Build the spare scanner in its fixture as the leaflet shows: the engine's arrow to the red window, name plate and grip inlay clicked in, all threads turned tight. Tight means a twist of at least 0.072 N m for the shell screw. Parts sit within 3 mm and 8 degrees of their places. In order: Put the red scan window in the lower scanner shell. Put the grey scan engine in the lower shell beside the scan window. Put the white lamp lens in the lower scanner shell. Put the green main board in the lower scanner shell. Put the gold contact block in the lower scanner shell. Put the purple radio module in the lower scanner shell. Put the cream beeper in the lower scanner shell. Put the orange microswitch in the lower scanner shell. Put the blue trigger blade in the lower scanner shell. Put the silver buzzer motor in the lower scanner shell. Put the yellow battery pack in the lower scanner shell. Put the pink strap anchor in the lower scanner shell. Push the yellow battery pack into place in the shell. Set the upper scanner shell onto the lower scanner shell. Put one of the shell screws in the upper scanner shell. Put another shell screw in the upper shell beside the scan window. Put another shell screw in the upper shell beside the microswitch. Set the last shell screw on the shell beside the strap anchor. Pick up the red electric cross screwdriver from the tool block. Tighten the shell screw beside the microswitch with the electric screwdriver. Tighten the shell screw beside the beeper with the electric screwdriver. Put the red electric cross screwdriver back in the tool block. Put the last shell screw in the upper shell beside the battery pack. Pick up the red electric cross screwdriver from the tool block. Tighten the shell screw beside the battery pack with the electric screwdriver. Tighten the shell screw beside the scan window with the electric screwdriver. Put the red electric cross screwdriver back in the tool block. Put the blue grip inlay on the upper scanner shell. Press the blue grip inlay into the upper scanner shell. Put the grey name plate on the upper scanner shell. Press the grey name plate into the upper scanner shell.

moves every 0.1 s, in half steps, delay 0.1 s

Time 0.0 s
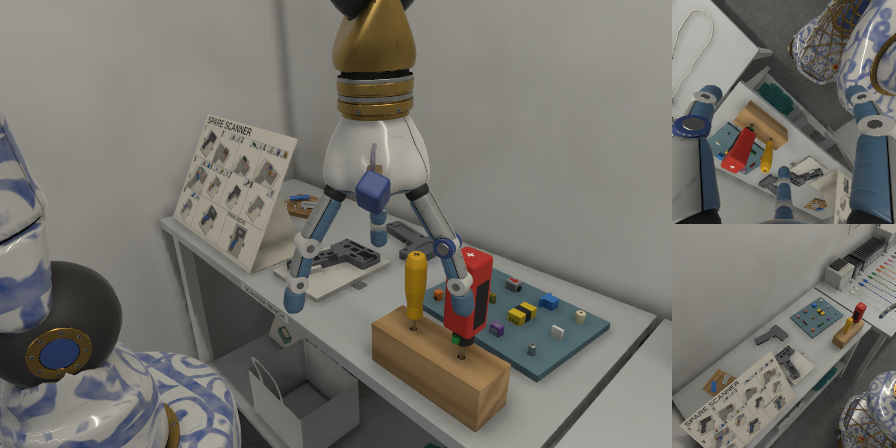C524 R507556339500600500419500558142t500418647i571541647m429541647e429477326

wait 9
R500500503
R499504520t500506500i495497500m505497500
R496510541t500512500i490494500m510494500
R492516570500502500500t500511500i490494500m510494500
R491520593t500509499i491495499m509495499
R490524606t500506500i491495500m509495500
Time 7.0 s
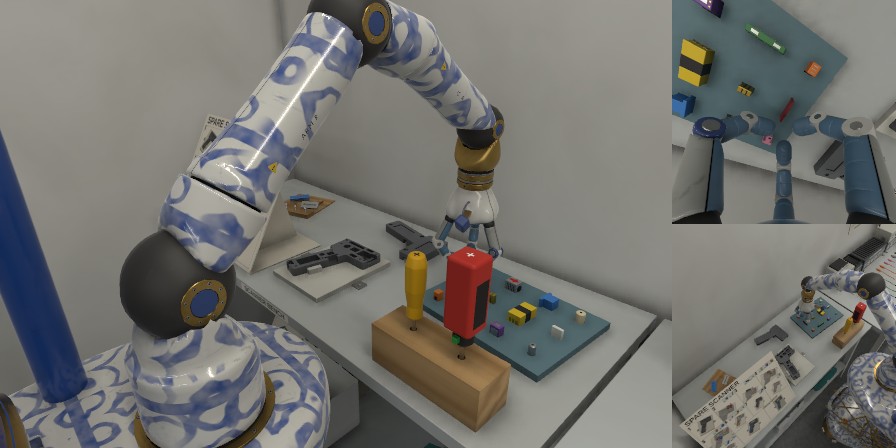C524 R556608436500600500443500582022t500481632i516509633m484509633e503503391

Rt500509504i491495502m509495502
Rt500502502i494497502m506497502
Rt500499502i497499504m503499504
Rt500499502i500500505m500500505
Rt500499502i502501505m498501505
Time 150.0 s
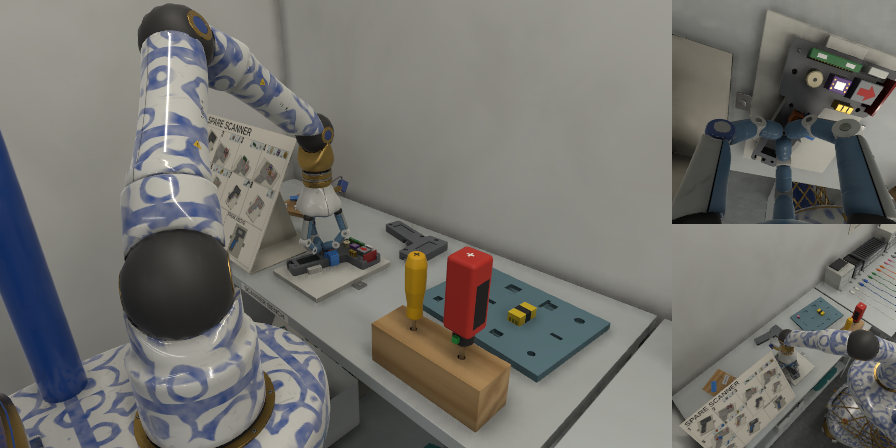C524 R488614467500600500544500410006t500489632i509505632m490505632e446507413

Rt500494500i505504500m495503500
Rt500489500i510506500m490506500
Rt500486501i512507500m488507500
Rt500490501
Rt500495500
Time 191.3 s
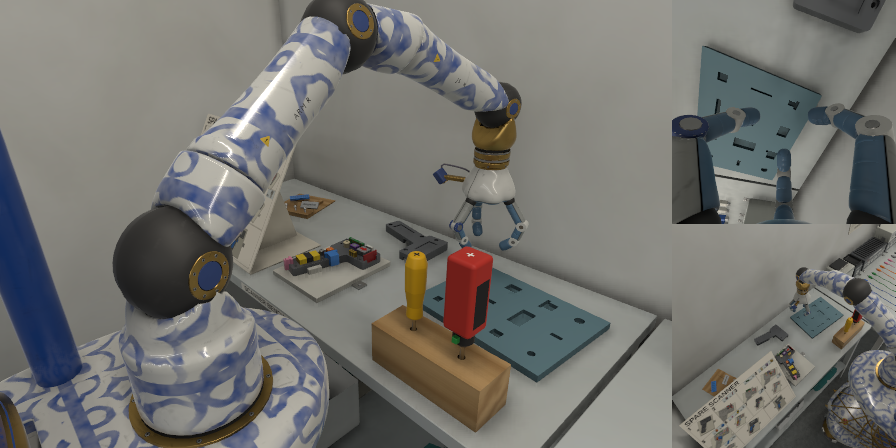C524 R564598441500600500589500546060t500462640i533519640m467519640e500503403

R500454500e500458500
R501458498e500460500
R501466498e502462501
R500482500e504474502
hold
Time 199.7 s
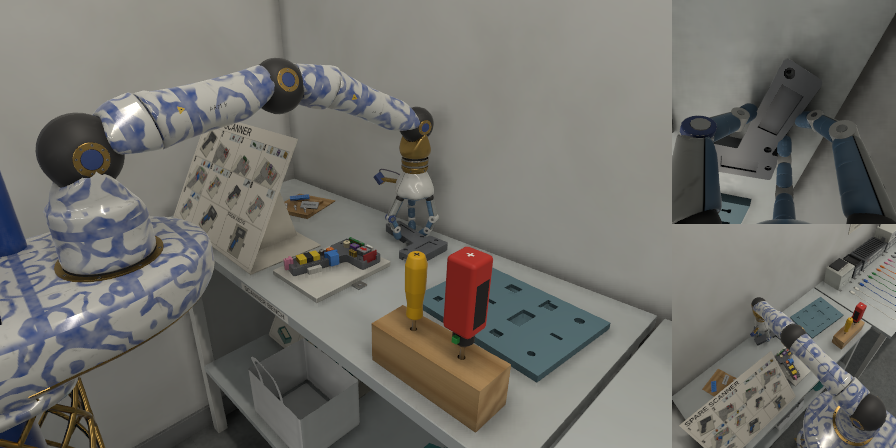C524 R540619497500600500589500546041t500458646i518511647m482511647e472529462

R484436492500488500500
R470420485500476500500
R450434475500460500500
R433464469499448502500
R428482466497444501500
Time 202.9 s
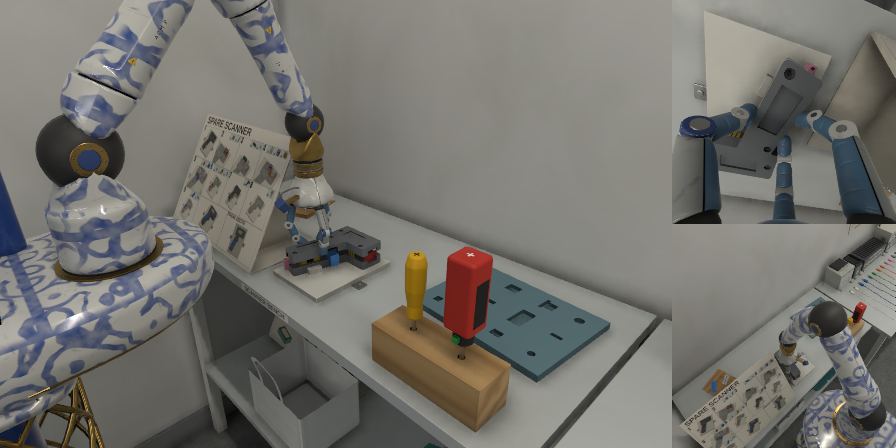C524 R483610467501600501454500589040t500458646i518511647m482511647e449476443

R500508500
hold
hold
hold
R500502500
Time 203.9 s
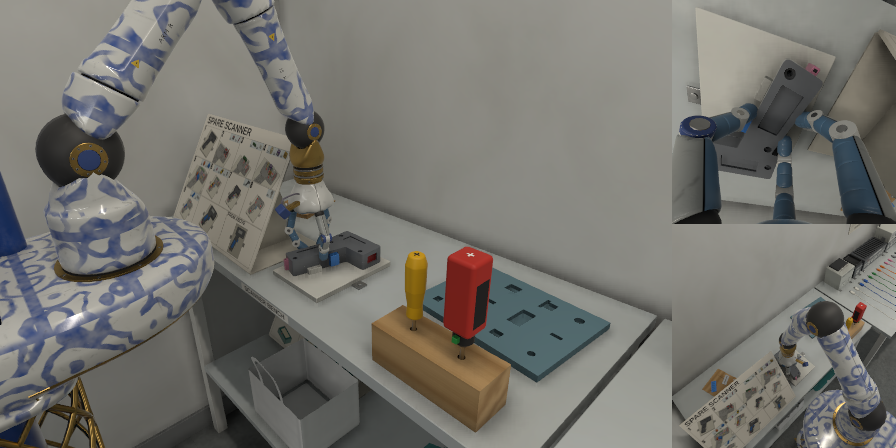C524 R483613467501600501455500589040t500460647i518511647m482511647e451478444

Rt500505500
hold
Rt500491500i505502499m495502499
Rt500485500i505501499m495501499
Rt500485500m496502499
Rt500490499i506503500m494503500
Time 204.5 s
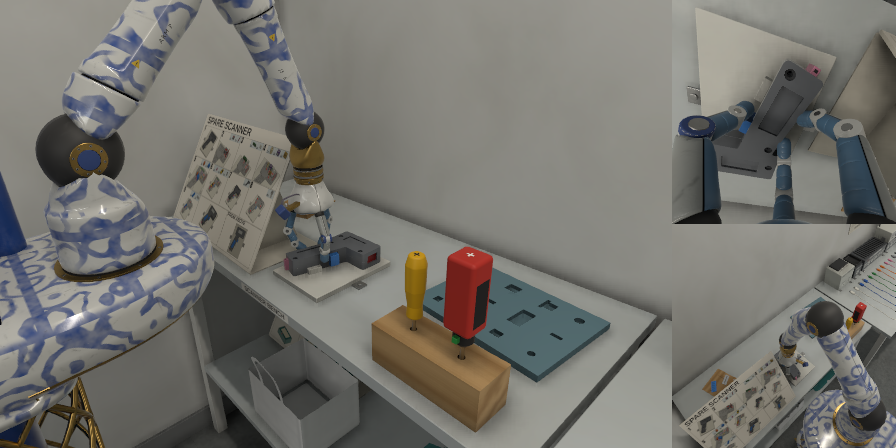C524 R483613466501600501455500589053t500448648i522513646m478513646e451478444

Rt500497500i507504501m493505501
Rt500501500i507505501m493505501
Rt500502500i504503501m496502501
Rm499500500
Rt500502499
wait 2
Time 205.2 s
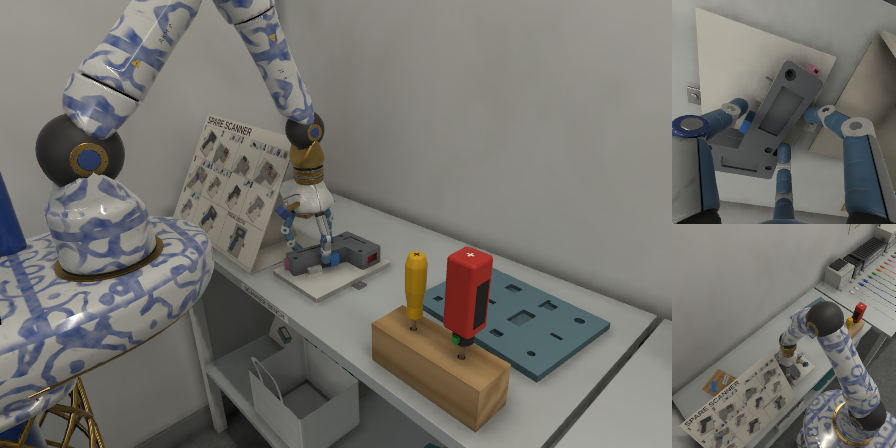C524 R483613466501600501455500589064t500448647i529517647m471517647e451478444

hold
R500482500t500503500i506503496m494504496
R504466506500496500500t500509500i501500490m498501490
R521474535500484500500t500512495i498498487m502499487
R539492566500470500500t500512492i494496490m506496490
R547508586500462500500t500511489i492495495m508495495
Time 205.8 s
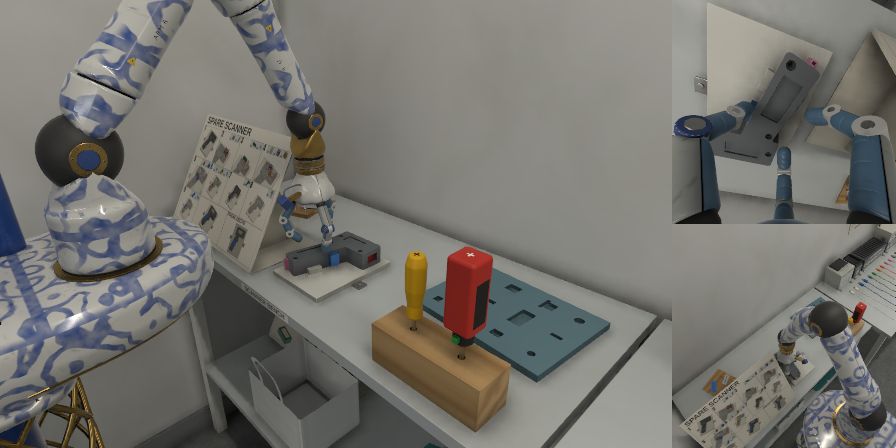C524 R485608469501600501450500587060t500456645i530517638m470518638e450477443

R542514590500460500500t500512490i491495498m509495498
R524514595500460500500t500510494i490495499m509494499
R506512599501458498500t500507497i495497499m505497499
R486506600503458499500t500505500i495498500m505497500e495534547
R468502600503458499500t500504500e486530547
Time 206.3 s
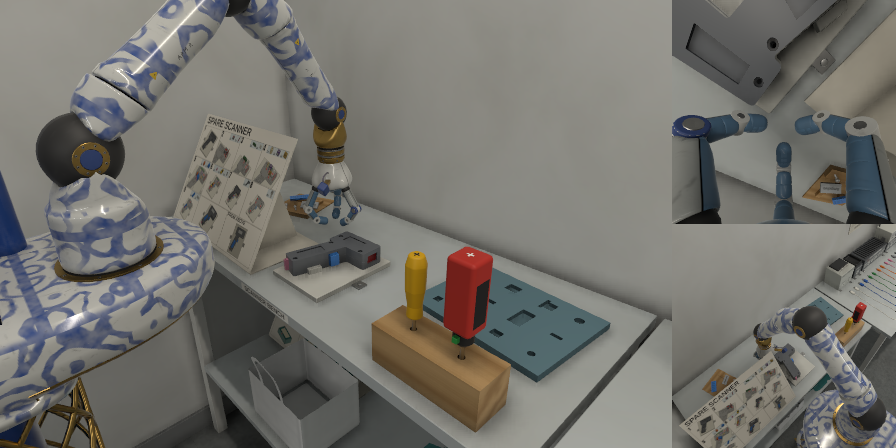C524 R493611497500600500419500558030t500473633i518510633m482510633e456491456

R455500594501460498500t500504500i498499500
R447500588501460498500t500507500
R438500583503460499500t500503499i497498498m503499498
R432500578503460499500t500506497i492495495m508496495
R428500573500460500500t500500499i500499500m500500499
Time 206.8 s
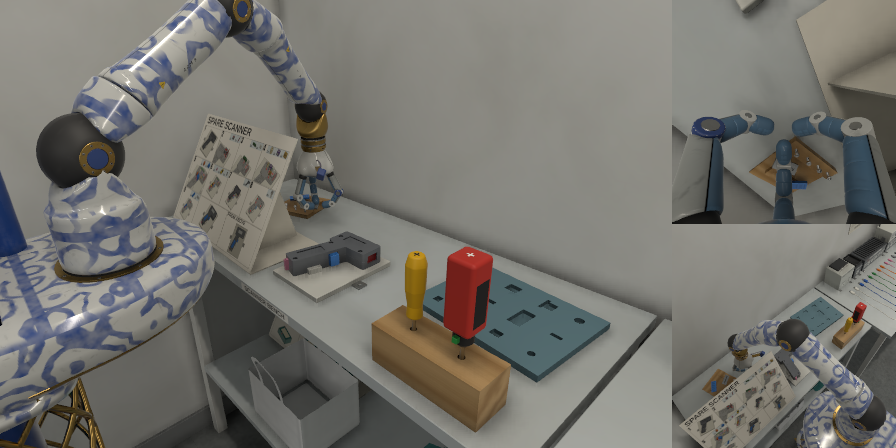C524 R482611520500600500404500527021t500480633i515509632m485509633e451496465

R427498571500462500500t500503499i498498499m503498499
R425500570502462501500t500500502i504503503m496502503
R425502570502462501500i503502502m497502502
R437512558500468500500
R454524544501474498500
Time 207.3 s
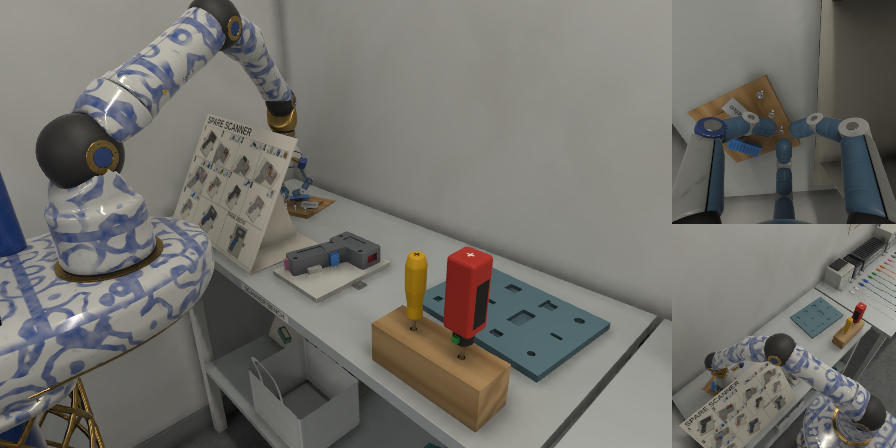C524 R462611540500600500401500490017t500482632i514508632m486508632e444503475

R474528525503486499500
R491526509502496501500
R500516500
hold
hold
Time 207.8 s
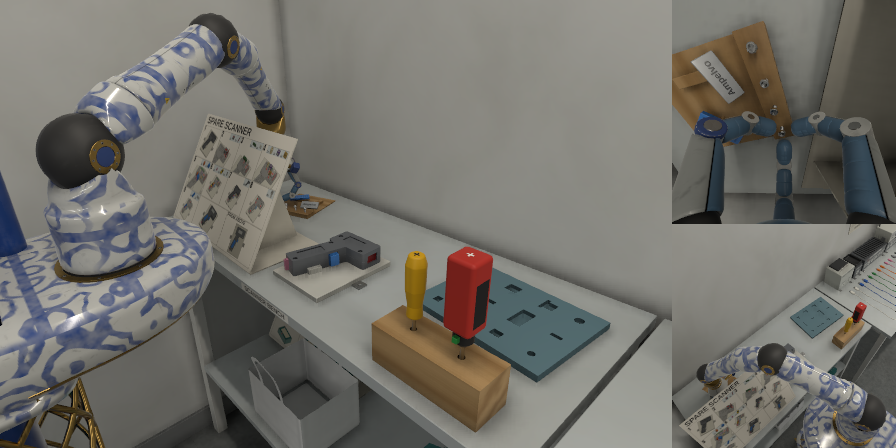C524 R455618546500600500403500478020t500482633i515509633m485509632e442510480

hold
hold
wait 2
R494506508
R490512515
R494518513
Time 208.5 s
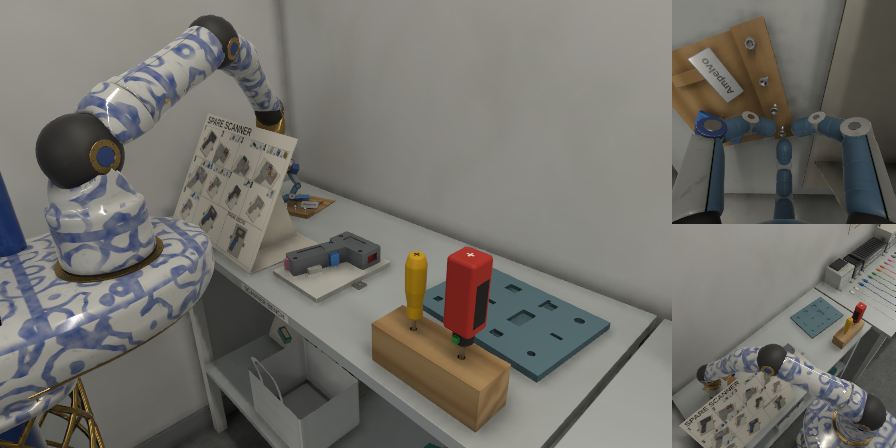C524 R454619547500600500402500478020t500482633i515509633m485509632e441511481

R498518504
R500512500
hold
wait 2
Rt500506500i496497500m504497500
hold
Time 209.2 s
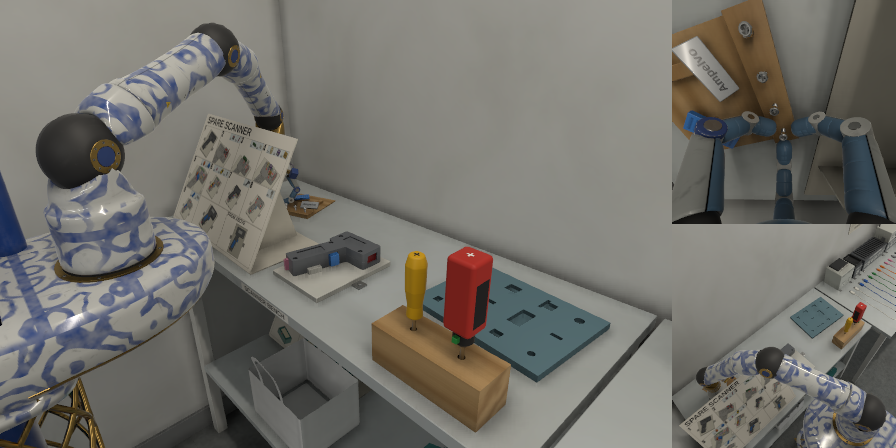C524 R454622549500600500402500478020t500482633i515509633m485509632e441514482

Ri495497500m504497500
Rt500505500i495498500m504498500
Rt500505500i495498500m504498500
Ri495497500m504498500
Rt500501499i498498498m502499498
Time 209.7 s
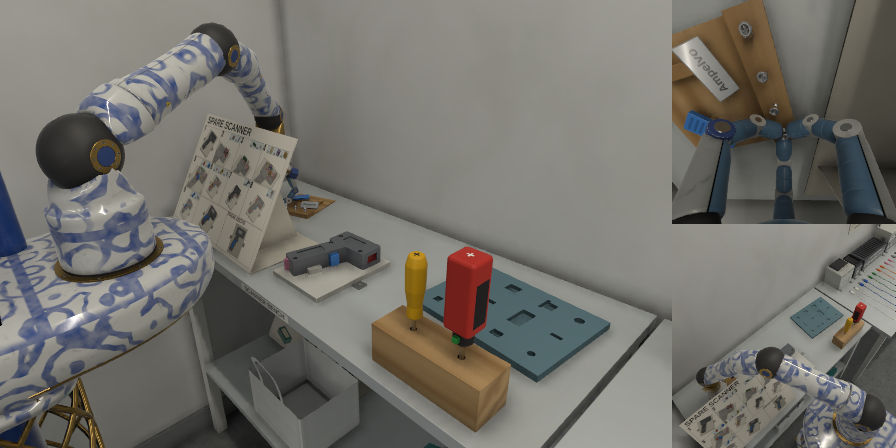C524 R454622549500600500402500478006t500490633i509506634m490506633e441514482

Rt500502497i495497495m505497495
Rt500503496i494497494m506496494
Rm505497496
R500490500i495498496
R500474500i496498497
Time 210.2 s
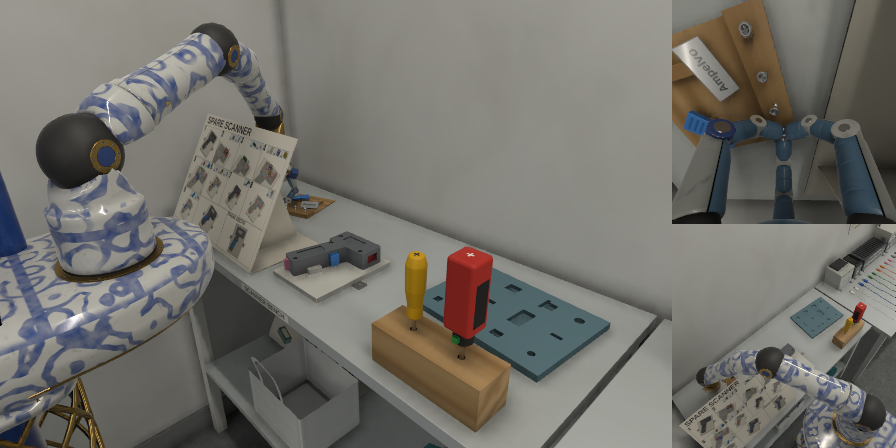C524 R454622549500600500402500478004t500490632i508505632m490505632e441513482

R506452492
R515432479
R529434459
R546454438
R556476427e523450453
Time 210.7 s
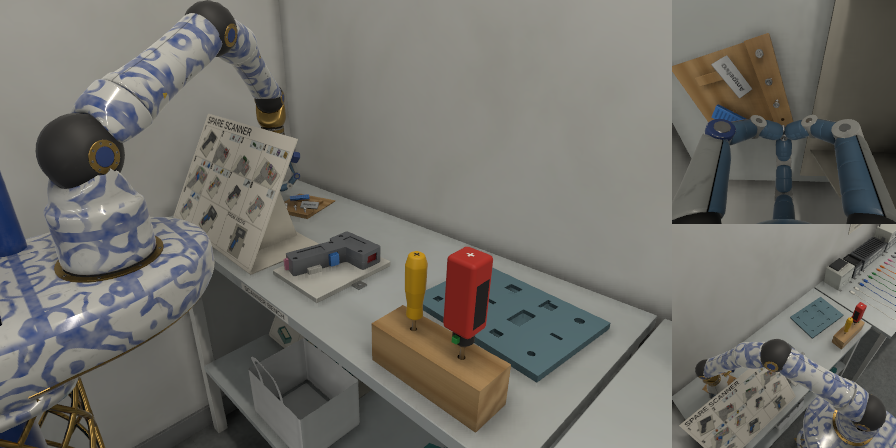C524 R457609544500600501402500478005t500490632i509505632m491505632e442503476

R559488422
R560492420
R560494420
R560494420
R559494422
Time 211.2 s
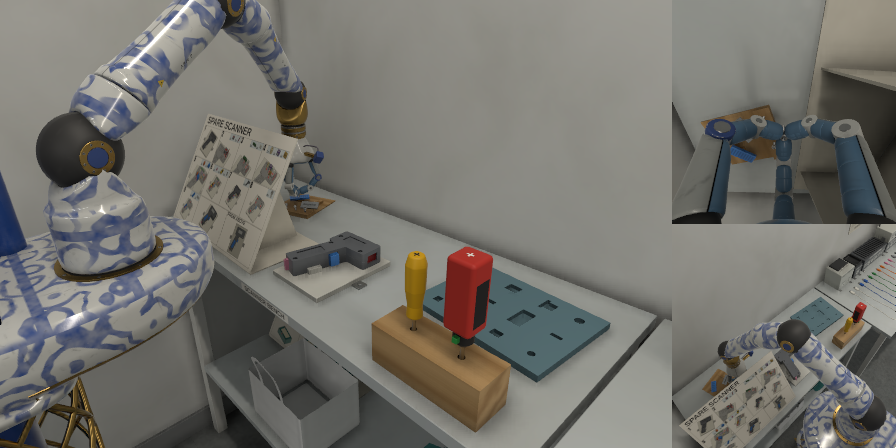C524 R473605523500600501402500478005t500490632i509505632m491505632e450492463

R560494420498500499500
R560494420
R560494420
R560494420
R554496418
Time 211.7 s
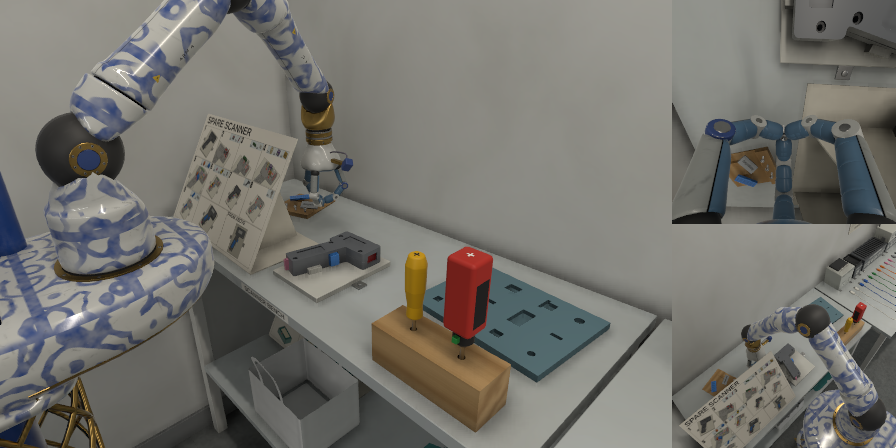C524 R489603501500600500402500478005t500490632i509505632m491505632e457486449

R538500414
R523508418
R510520436
R503528459500500500500
R500528482
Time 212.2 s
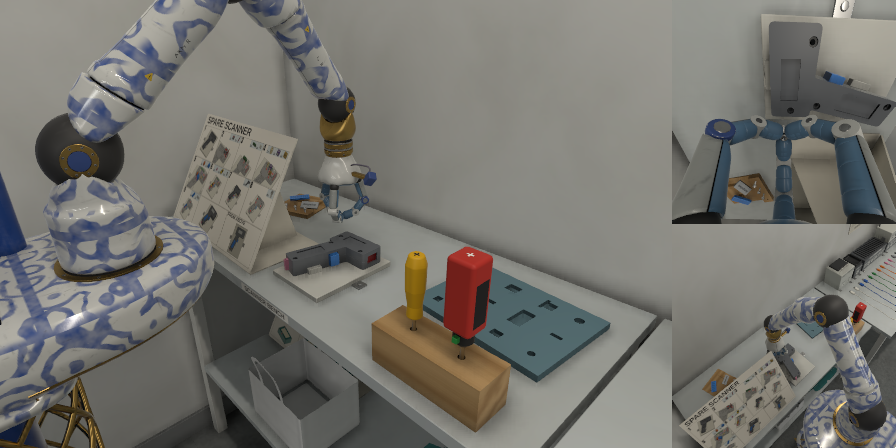C524 R498605479500600500402500478005t500490632i509505632m491505632e461483437

R500520496
hold
hold
hold
R500500500
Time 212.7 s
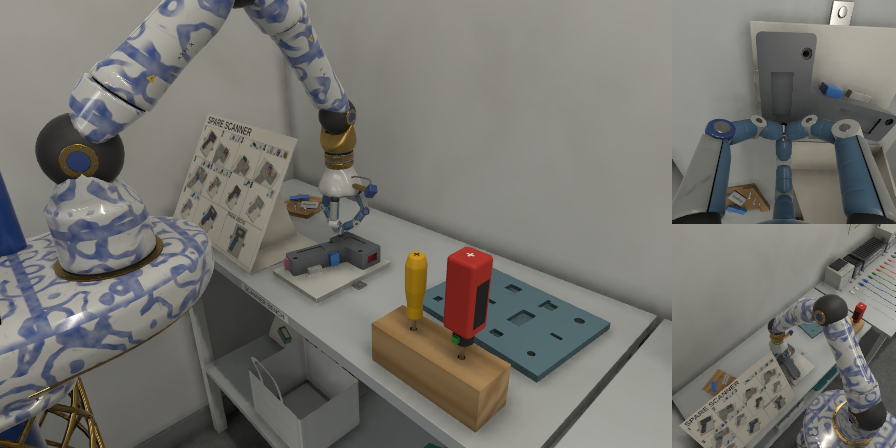C524 R498609477500600500402500478005t500490632i509505632m491505632e463485437

hold
hold
Ri496496497
hold
hold
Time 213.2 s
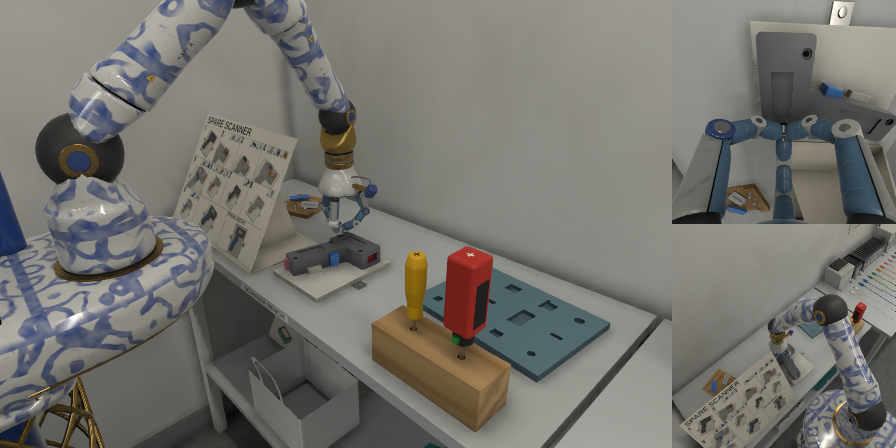C524 R498609477500600500402500478005t500490632i509505632m491505632e463485437

R497504501
R496508504
R496510504
R499510502
R500510500
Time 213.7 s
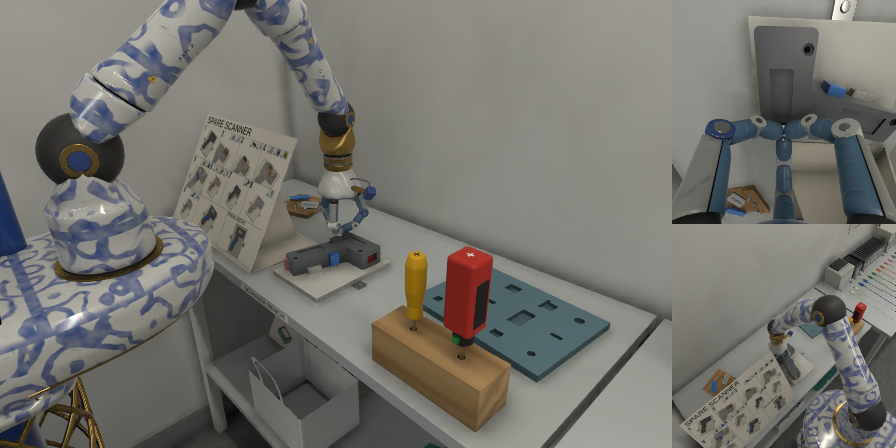C524 R497611478500600500402500478005t500490632i509504632m491505632e463486438

R500510500
R500508500i495498497
hold
hold
hold
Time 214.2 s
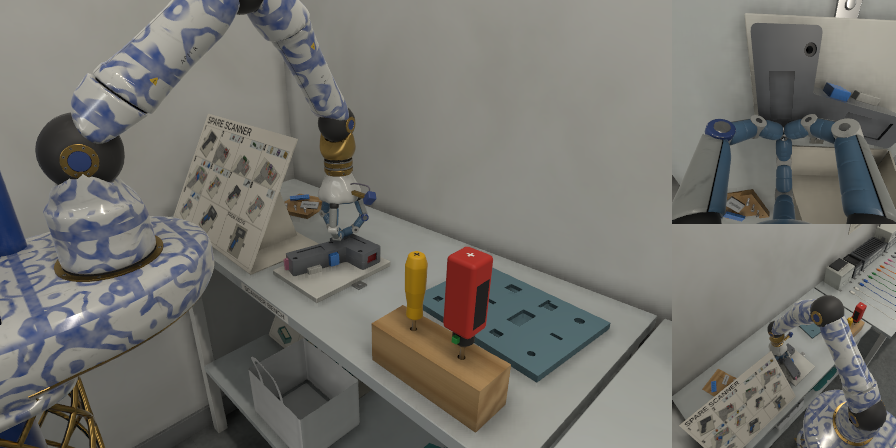C524 R498613477500600500402500478005t500490632i509504632m491505632e464487439

Rt500501500i497499499m502498499
Rt500499500i500499500m501500500
Ri501500500m499501500
Rt500499499i502501499m499501499
Rt500498499m498501499
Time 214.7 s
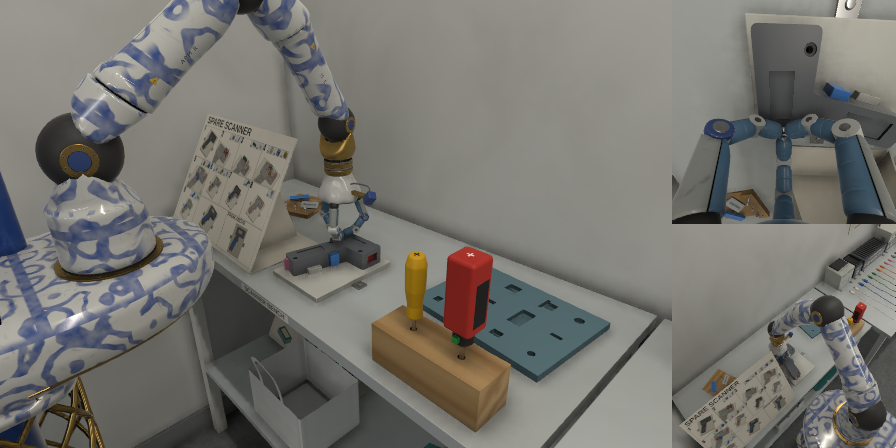C524 R498613477500600500402500478007t500489632i510505633m490506632e464487439

Rt500496500i504502500m497502500
Rt500495501i505503501m495503501
Rt500496501i504503501m496502501
hold
Rt500498500
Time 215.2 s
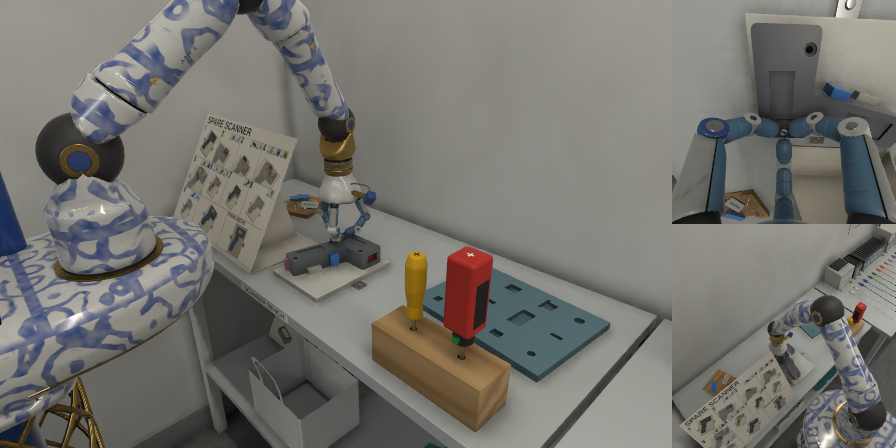C524 R498613477500600500402500478017t500484632i514507633m486508632e464487439

Rt500499500
hold
R499488502e489492504
R499470502
R493466523
R485480562
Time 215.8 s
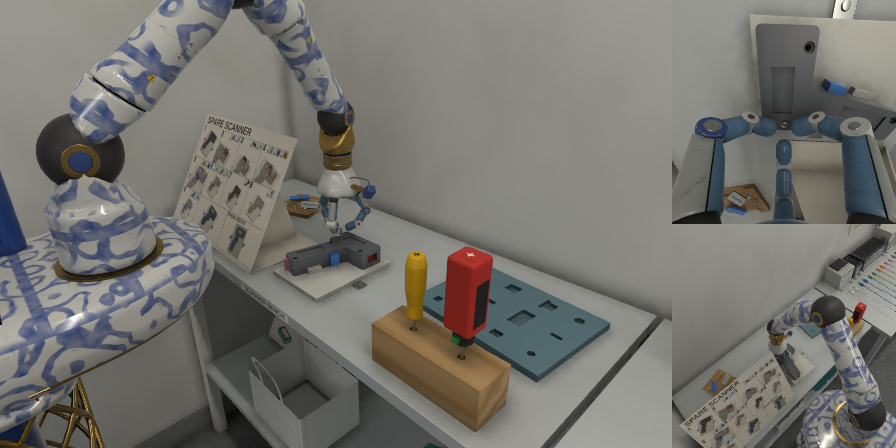C524 R497609478500600500402500478019t500482633i515508633m485509632e462485439

R480498593
R476510602
R471512602
R463510600
R455508598
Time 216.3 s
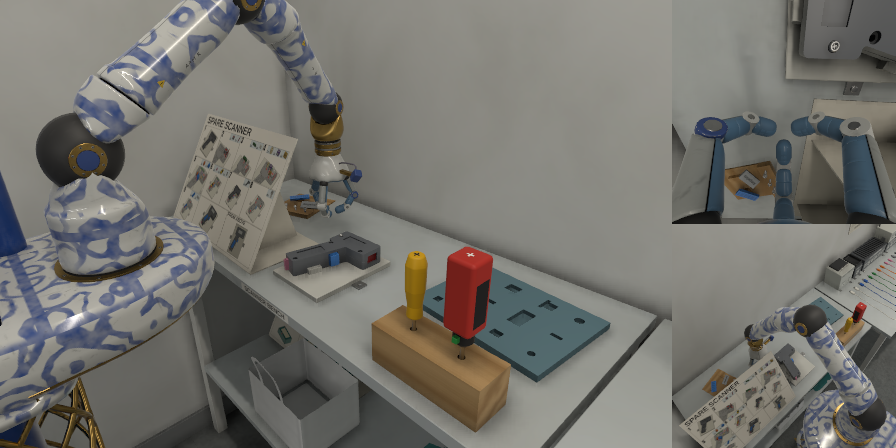C524 R490610506500600500402500478019t500482633i515508633m485509632e459493455

R446506594
R439504586
R432502582
R429500579
R428500578
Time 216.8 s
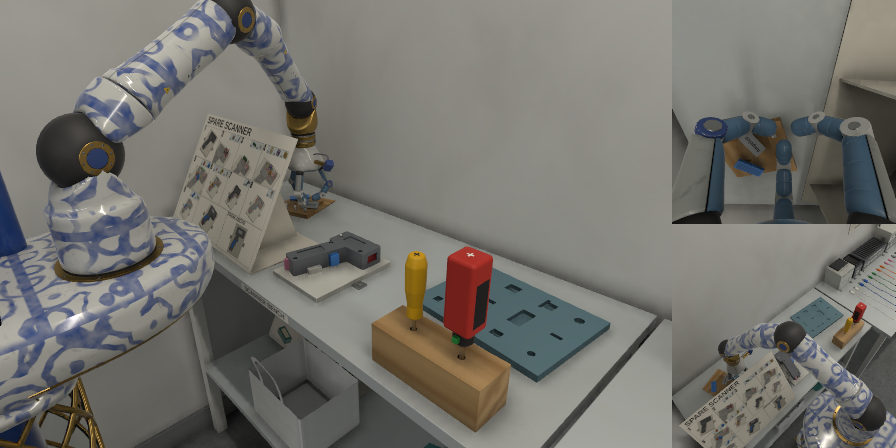C524 R475611528500600500402500478019t500482633i515508633m485509633e453499467

R435506573
R443518561
R462528541
R484530519
R496522503
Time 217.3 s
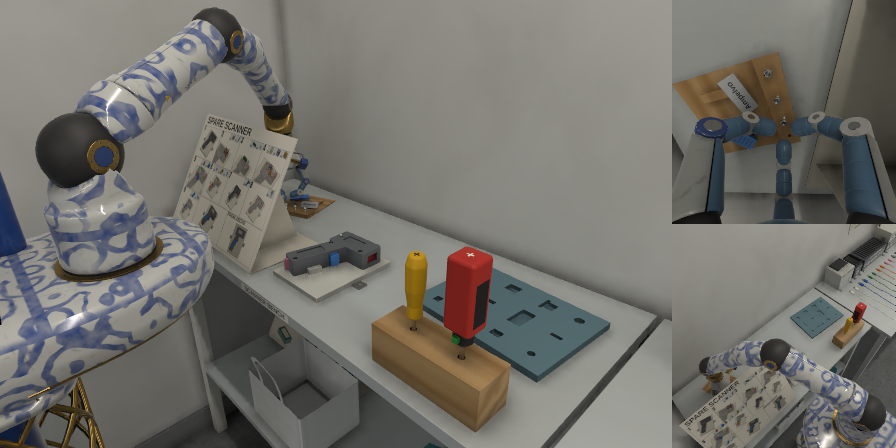C524 R461615545501600500402501478019t500482633i515508633m485509633e444508478

R501510498
R501502498500500500500
hold
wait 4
R500508500
R500516500
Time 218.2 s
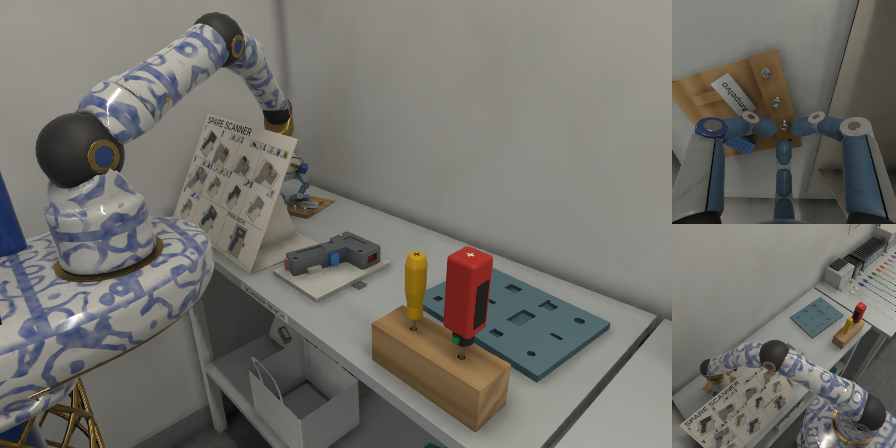C524 R461618544501600500402501478019t500482633i515508633m485509633e444510479

R500520500
R500518500
hold
R500502500
hold
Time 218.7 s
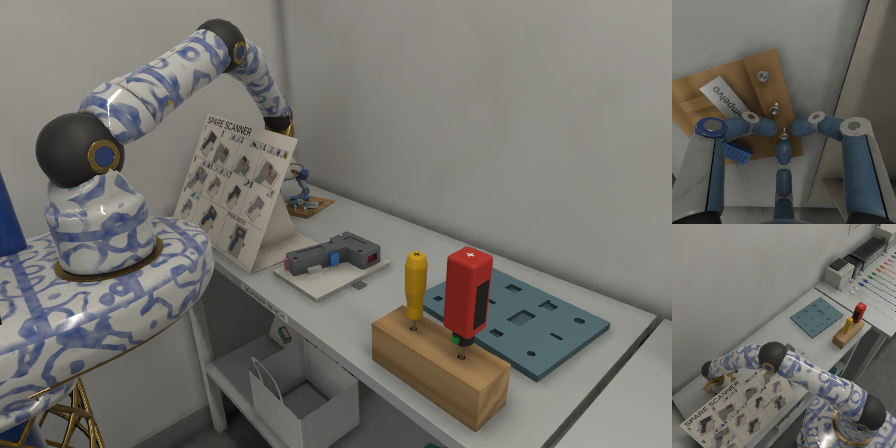C524 R461622544501600500402501478019t500482633i515508633m485509633e445512480

hold
Rt500505500i495498500m504498500
hold
Rt500505500i495498500m504498500
Rt500504500i495497500m504498500
Rt500504500i495497500m504498500
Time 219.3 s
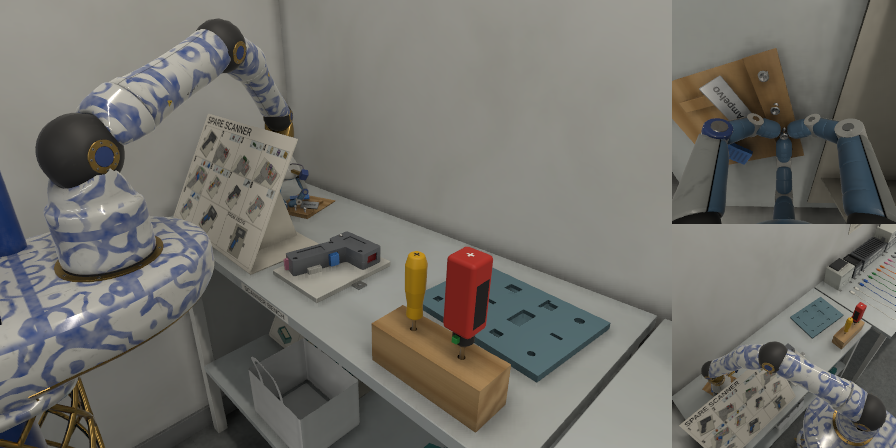C524 R461622544501600500402501478009t500488633i510506633m489506633e445512480

Rt500504500i495497500m504497500
Rt500500499i498499498m502499498
Rt500502497i496497495m504497496
Rt500503497i495497494m506497495
Ri495497496m505497496
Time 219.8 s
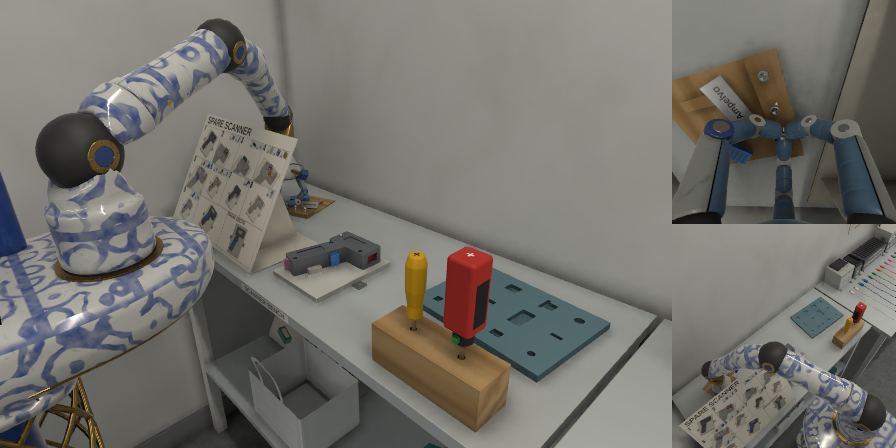C524 R461622544501600500402501478005t500489632i508505632m490505632e445512480

R500490500i496498497
R500474500i496498498
R504452491e494464486
R516430477e498444472
R530432457
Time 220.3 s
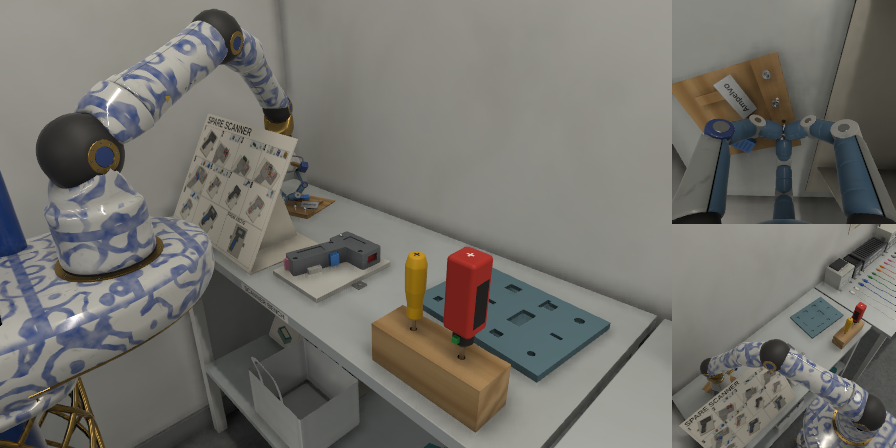C524 R461614543501600500402501478005t500489632i508505632m491505632e444508478

R544456435
R554476422
R556488419
R557492417
R557492417
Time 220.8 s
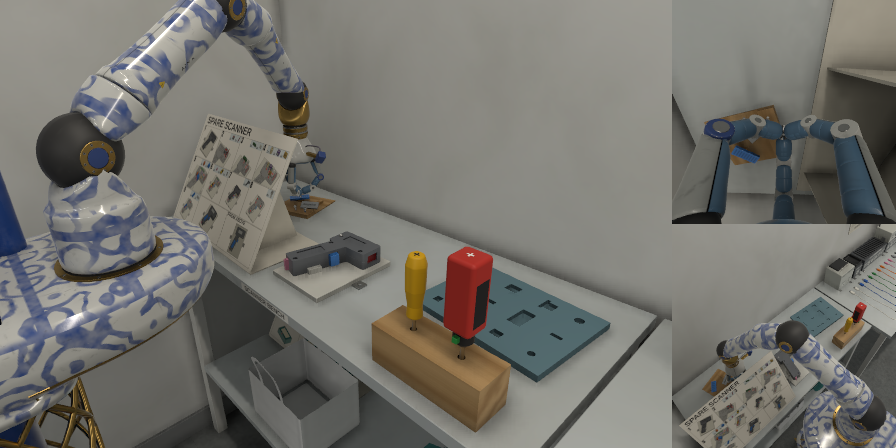C524 R474605524501600501402501478005t500489632i508505632m491505632e449494465

R559492418
R556494419
R557494417
R557494417
R555494416
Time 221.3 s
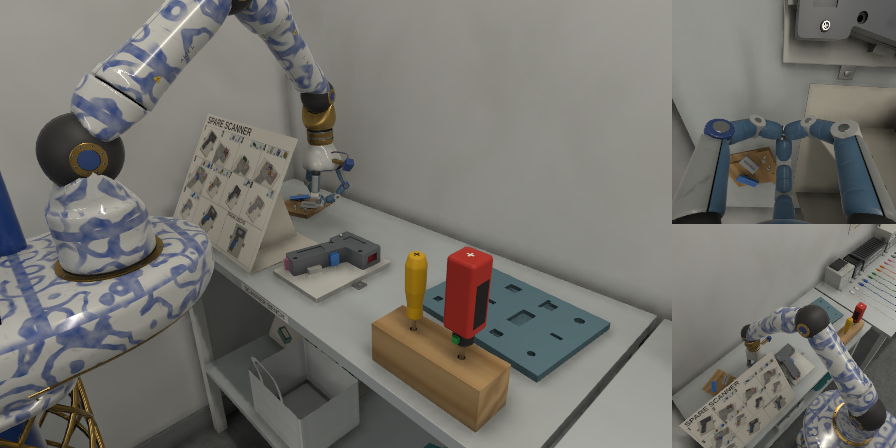C524 R490603501500600500402500478005t500489632i508505632m491505632e457487451

R552496414e514484453
R547498410e512486454
R542500407
R536500406
R531504406t500504498m504497498
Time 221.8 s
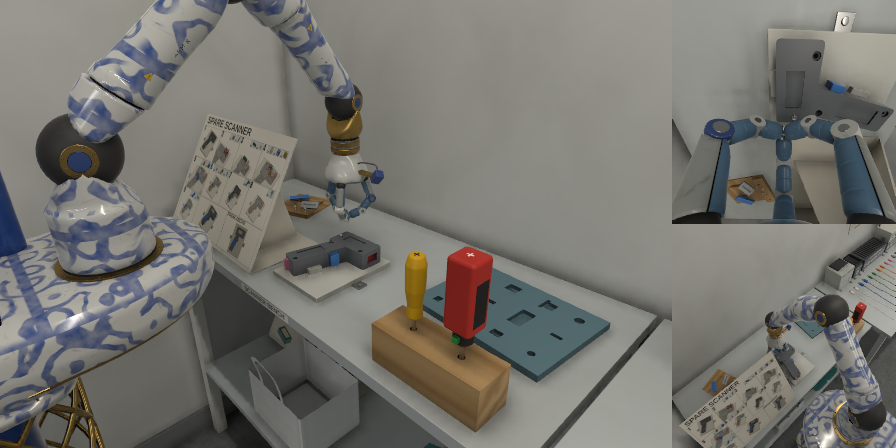C524 R503603476500600500402500478005t500489632i508505632m491505632e461483437

R527510415
R521518432
R513524455
R504526482
R500520496
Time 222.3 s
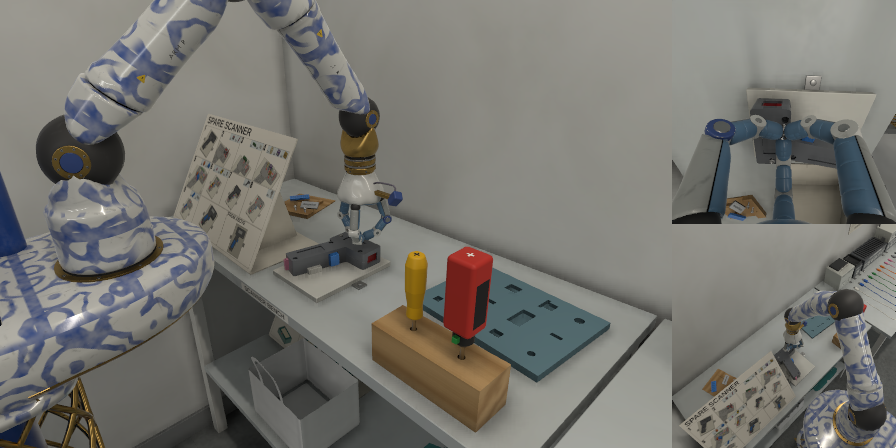C524 R508608458499600500402499478005t500490632i508505632m490505633e466484426

hold
hold
R499500502501500498500
hold
hold
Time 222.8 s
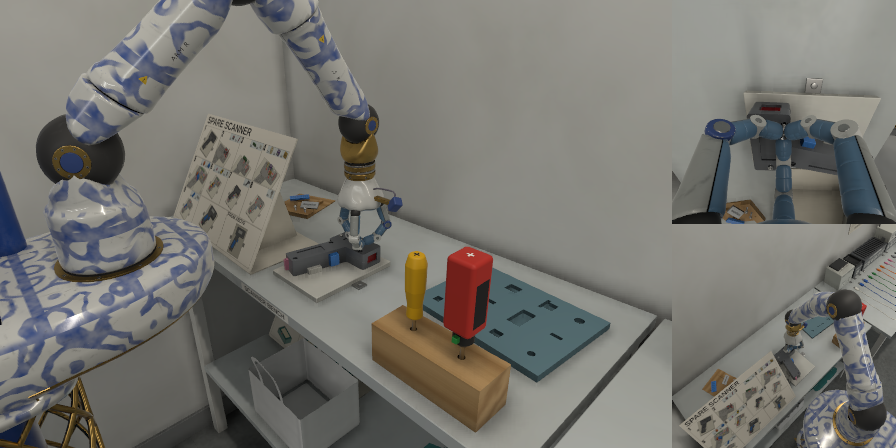C524 R508609458500600500402500478005t500490632i508505632m490505633e466484427

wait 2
R499502502
R496506504
R496508503
R499510502
R500514500
R500514500
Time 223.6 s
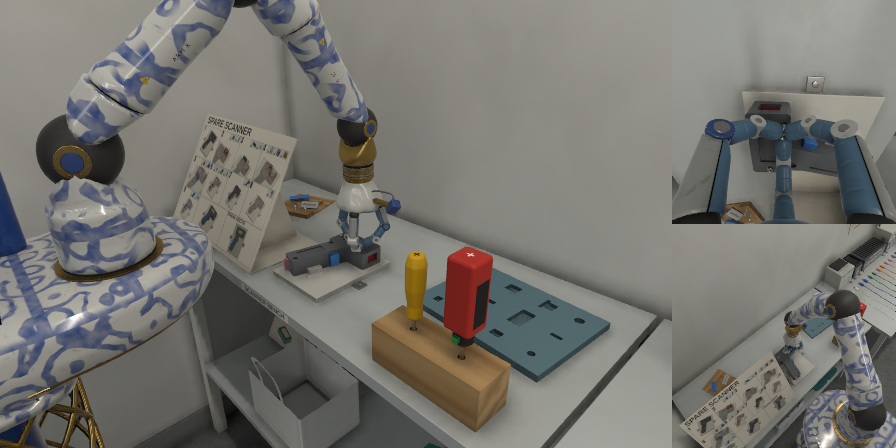C524 R507611459500600500402500478005t500490632i508505632m490505633e467485428

R500510500i496497498m505497497
Rt500503498
hold
R500498500t500502499i497498498m503499498
Rt500501500
